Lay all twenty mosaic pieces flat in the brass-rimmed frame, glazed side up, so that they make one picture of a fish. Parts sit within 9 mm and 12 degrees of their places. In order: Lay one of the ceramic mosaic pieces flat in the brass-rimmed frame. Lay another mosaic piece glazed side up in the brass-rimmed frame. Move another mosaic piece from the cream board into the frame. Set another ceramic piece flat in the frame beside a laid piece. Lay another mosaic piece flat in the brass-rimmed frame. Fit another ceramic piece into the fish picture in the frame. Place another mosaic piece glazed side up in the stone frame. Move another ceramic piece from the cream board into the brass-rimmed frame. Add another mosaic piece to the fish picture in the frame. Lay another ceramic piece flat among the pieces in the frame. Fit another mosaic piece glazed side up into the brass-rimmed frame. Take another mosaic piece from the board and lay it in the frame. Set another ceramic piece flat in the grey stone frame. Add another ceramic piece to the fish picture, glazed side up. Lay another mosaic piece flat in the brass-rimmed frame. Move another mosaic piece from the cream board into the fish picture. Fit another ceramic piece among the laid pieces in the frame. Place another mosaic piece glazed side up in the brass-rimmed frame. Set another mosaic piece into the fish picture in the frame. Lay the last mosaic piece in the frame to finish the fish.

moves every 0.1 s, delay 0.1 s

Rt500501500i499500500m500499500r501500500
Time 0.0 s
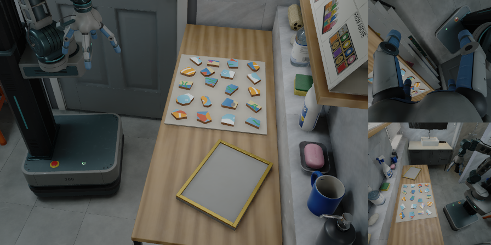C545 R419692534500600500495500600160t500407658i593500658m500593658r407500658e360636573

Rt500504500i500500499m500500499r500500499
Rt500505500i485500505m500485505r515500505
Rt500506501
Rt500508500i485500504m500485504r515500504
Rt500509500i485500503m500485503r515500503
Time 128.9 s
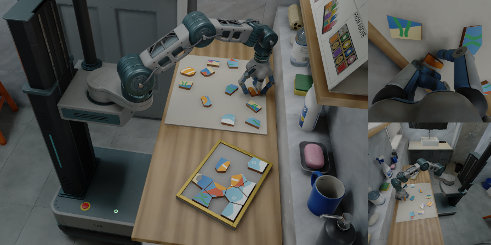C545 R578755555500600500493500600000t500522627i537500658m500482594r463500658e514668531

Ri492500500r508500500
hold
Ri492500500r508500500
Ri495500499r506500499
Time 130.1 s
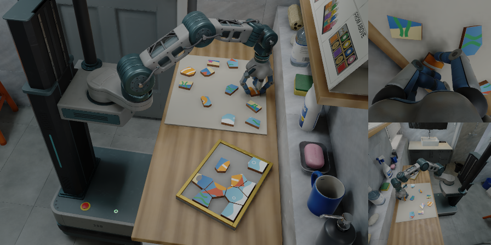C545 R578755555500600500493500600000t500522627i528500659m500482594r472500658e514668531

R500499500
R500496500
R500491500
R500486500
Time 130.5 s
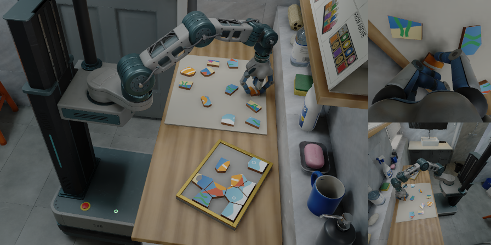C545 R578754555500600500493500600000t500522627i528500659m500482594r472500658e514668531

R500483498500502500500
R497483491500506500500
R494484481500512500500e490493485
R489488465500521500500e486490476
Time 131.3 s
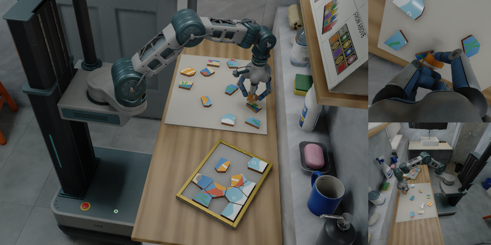C545 R571744532500600500543500590000t500522627i528500659m500482594r472500658e505659518

R479499433500542500500
R479499433500542501500
R479500433500542501500
R479500433500542500500e481497467
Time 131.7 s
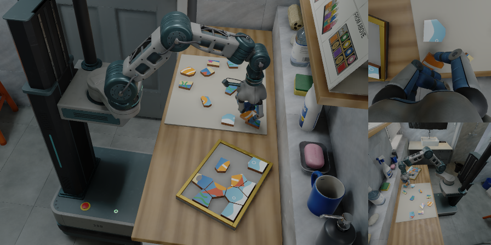C545 R562744503500600500587500549000t500522627i528500659m500482594r472500658e495653503

R480500433500542500500
R479500433500542500500
R480501434500542500500
R481503438499540500500
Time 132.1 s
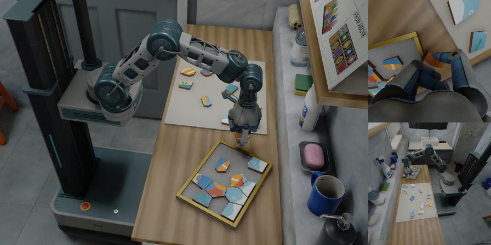C545 R553744475501600500599500489000t500522627i528500659m500482594r472500658e488652489

R482506443499536501500
R486507455500528501500
R489506466500521500500
R493503478499514499500
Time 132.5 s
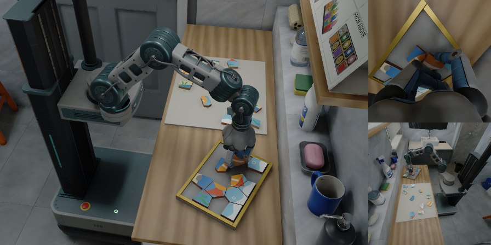C545 R546747454500600501583501444000t500522627i528500659m500482594r472500658e485653479

R496502487499508500500
R499501495500504500500
R500501498
hold
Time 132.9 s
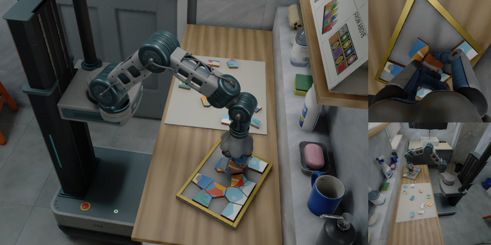C545 R544748449500600500576500435000t500522627i528500659m500482594r472500658e484654476

hold
hold
hold
hold
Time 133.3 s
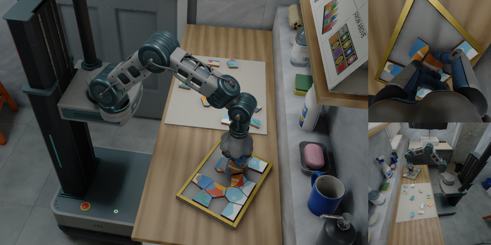C545 R544748449500600500576500435000t500522627i528500659m500482594r472500658e484654476

hold
hold
R500502501
R501505501
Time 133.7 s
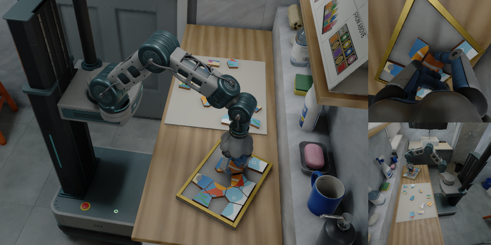C545 R544748449500600500576500435000t500522627i528500659m500482594r472500658e484654476

R501507501
R500508500
R500508500
R500507500e500505498
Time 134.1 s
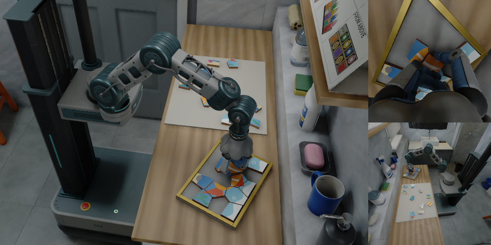C545 R544751449500600500576500435000t500522627i528500659m500482594r472500658e485655476

R500504500
hold
R500500500
hold
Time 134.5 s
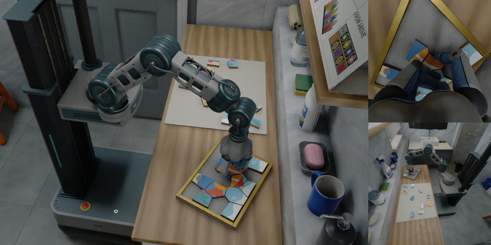C545 R545752449500600500576500435000t500522627i528500659m500482594r472500658e485656475

Ri508500500r493500500
Ri506500499r494500499
Rr494500499
Ri507500499r493500499
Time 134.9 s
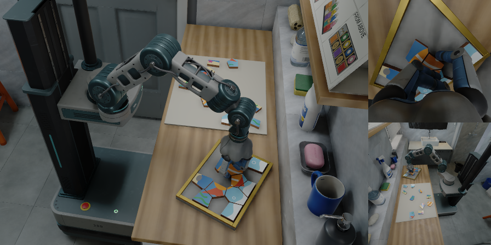C545 R544752449500600500576500435000t500522627i533500658m500482594r468500658e485656475

Ri508500500r492500500
Ri508500500r491500500
hold
Rr497500500
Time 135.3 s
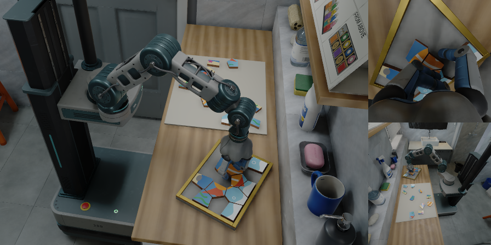C545 R544752449500600500576500435000t500522627i541500658m500482594r459500657e485656475

hold
hold
R500497500
R500493500
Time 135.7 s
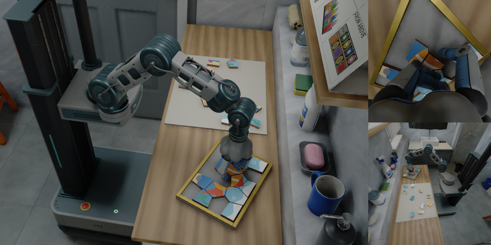C545 R544752449500600500576500435000t500522627i543500658m500482594r457500657e485656475

R500489500
R499487502
R497487510
R495488520
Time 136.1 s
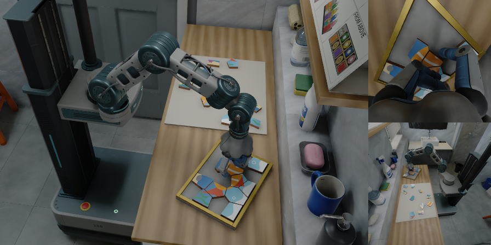C545 R544748449500600500576500435000t500522627i543500658m500482594r457500657e484654476

R491491536
R487494550
R484496562
R482498567
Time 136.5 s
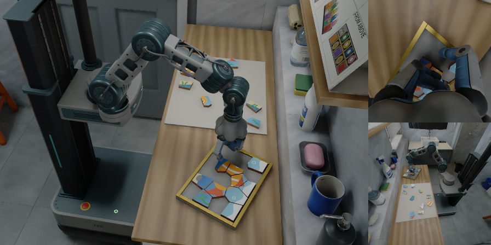C545 R540744466501600500576499435000t500522627i543500658m500482594r457500657e479648483

R482500570
R482500570500499501500e485490524
R482500570
R481500570501499500500
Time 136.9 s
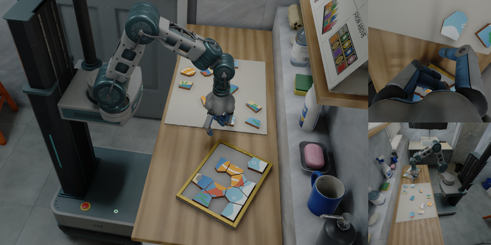C545 R533744495500600499577499436000t500522627i543500658m500482594r457500657e471642495

R482500571
R481500570
R481500569501499501500
R482500569
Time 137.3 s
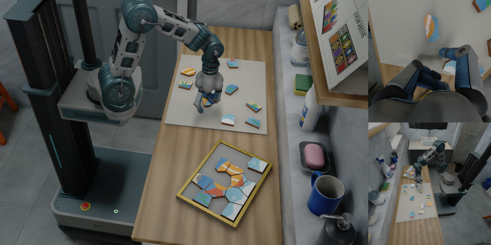C545 R525744525501600499577499436000t500522627i543500658m500482594r457500657e468639505

R482500570
R482500570
R482501569
R482502568e509506532
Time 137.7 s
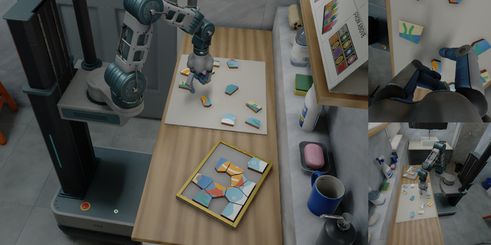C545 R518744555500600499578500437000t500522627i543500658m500482594r457500657e470638516

R483503565501499500500e510509534
R484505559
R487506547
R491506536
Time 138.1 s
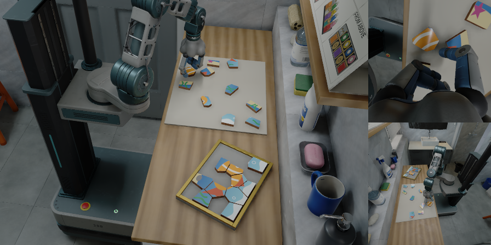C545 R511746581500600500578500438000t500522627i543500658m500482594r457500657e475641530

R495504522
R497503513
R498501506
hold
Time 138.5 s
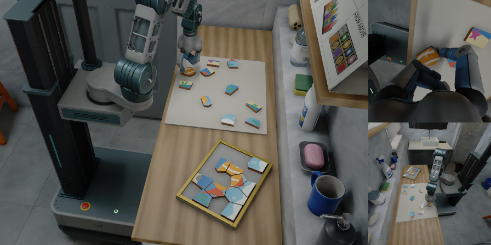C545 R509748590500600500578500438000t500522627i543500658m500482594r457500657e477643538

hold
hold
hold
hold
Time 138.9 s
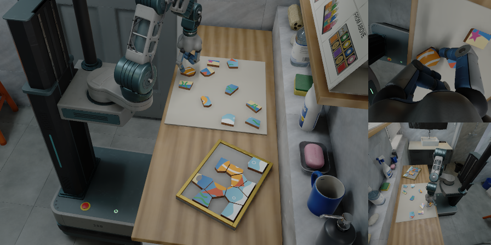C545 R509748590500600500578500438000t500522627i543500658m500482594r457500657e477643538

hold
R501507500
R501515500
R501517500500499500500
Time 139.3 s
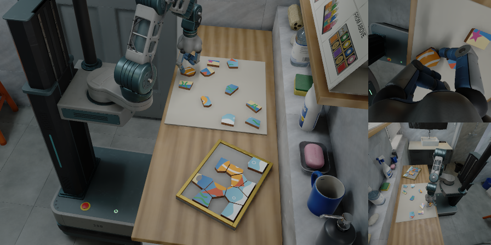C545 R509749590500600500578500438000t500522627i543500658m500482594r457500657e477643538

R500514500
R500509500500500500500
hold
hold
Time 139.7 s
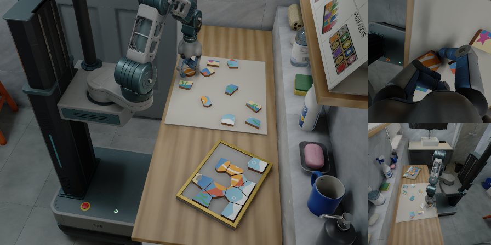C545 R509755590500600500579500438000t500522627i543500658m500482594r457500657e479645541

hold
Ri491500500r508500500
hold
Ri492500500r508500500
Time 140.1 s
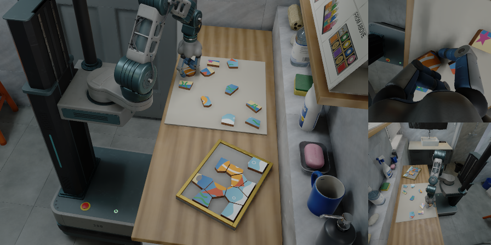C545 R509755590500600500579500438000t500522627i539500658m500482594r461500657e479645541

Ri496500500r505500500
Ri495500499r506500500
Ri493500498r509500499
Ri491500498r510500499
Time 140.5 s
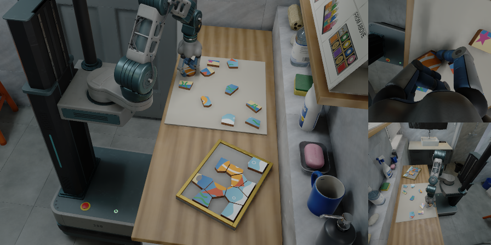C545 R509755590500600500578500438000t500522627i535500658m500482594r465500658e479645541

Ri488500497r511500497
Rr512500496
Ri486500495r511500496
hold
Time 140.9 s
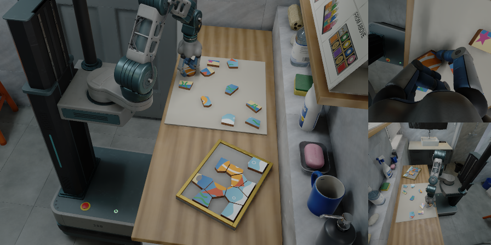C545 R509754590500600500578500438000t500522627i535500658m500482594r466500659e479645541

hold
R500496500
R499491500
R500486500
